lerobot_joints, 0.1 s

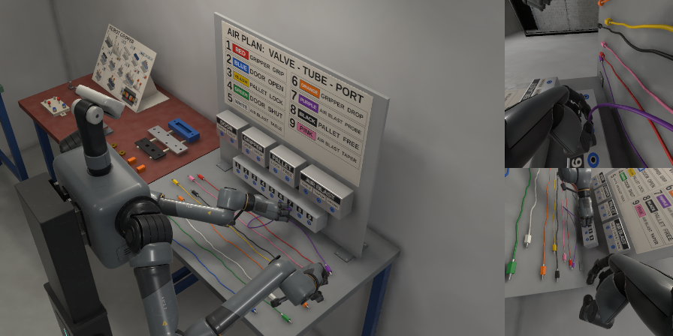R joints -22 40 27 123 72 -62 -64, 459 -461 168, 45 -21 -87, 61 78 13, 8, tips 18 29 108, 26 64 109, 6 44 75, -13 40 67. L joints 22 7 -46 76 -23 -19 -14, 642 -84 85, 85 5 -53, -18 97 -19, 0, tips 18 -37 107, 25 -57 109, 6 -44 75, -13 -40 67. Torso joints 763. Base. Camera -334 -1164 1485, 47 61 -63, 79 -61 0
{"right_j1.pos": -22.2, "right_j2.pos": 40.2, "right_j3.pos": 26.9, "right_j4.pos": 122.6, "right_j5.pos": 71.5, "right_j6.pos": -62.5, "right_j7.pos": -64.5, "right_grip.pos": 9, "right_thumb_x.pos": 17.6, "right_thumb_y.pos": 28.9, "right_thumb_z.pos": 107.8, "right_index_x.pos": 25.5, "right_index_y.pos": 64.0, "right_index_z.pos": 108.8, "right_middle_x.pos": 5.6, "right_middle_y.pos": 43.5, "right_middle_z.pos": 75.1, "right_ring_x.pos": -13.1, "right_ring_y.pos": 40.2, "right_ring_z.pos": 66.9, "left_j1.pos": 21.8, "left_j2.pos": 7.1, "left_j3.pos": -46.3, "left_j4.pos": 76.4, "left_j5.pos": -22.7, "left_j6.pos": -19.3, "left_j7.pos": -14.3, "left_grip.pos": 0, "left_thumb_x.pos": 17.8, "left_thumb_y.pos": -36.5, "left_thumb_z.pos": 106.6, "left_index_x.pos": 24.8, "left_index_y.pos": -56.5, "left_index_z.pos": 109.4, "left_middle_x.pos": 5.6, "left_middle_y.pos": -43.6, "left_middle_z.pos": 74.8, "left_ring_x.pos": -13.1, "left_ring_y.pos": -40.0, "left_ring_z.pos": 66.8, "t1.pos": 763.0, "forward.pos": 0.0, "left.pos": 0.0, "turn_left.pos": 0.0}

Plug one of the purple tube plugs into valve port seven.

{"right_j1.pos": -21.6, "right_j2.pos": 40.5, "right_j3.pos": 26.4, "right_j4.pos": 122.0, "right_j5.pos": 71.3, "right_j6.pos": -62.4, "right_j7.pos": -64.3, "right_grip.pos": 8, "right_thumb_x.pos": 17.4, "right_thumb_y.pos": 28.6, "right_thumb_z.pos": 107.1, "right_index_x.pos": 25.4, "right_index_y.pos": 63.3, "right_index_z.pos": 108.9, "right_middle_x.pos": 5.6, "right_middle_y.pos": 43.5, "right_middle_z.pos": 75.2, "right_ring_x.pos": -13.1, "right_ring_y.pos": 40.2, "right_ring_z.pos": 67.2, "left_j1.pos": 23.7, "left_j2.pos": 6.7, "left_j3.pos": -45.7, "left_j4.pos": 73.3, "left_j5.pos": -21.6, "left_j6.pos": -17.8, "left_j7.pos": -14.2, "left_grip.pos": 0, "left_thumb_x.pos": 16.8, "left_thumb_y.pos": -36.7, "left_thumb_z.pos": 107.9, "left_index_x.pos": 24.8, "left_index_y.pos": -56.0, "left_index_z.pos": 109.3, "left_middle_x.pos": 5.6, "left_middle_y.pos": -43.5, "left_middle_z.pos": 74.8, "left_ring_x.pos": -13.1, "left_ring_y.pos": -40.3, "left_ring_z.pos": 67.6, "t1.pos": 763.0, "forward.pos": -0.2, "left.pos": 0.0, "turn_left.pos": 0.0}
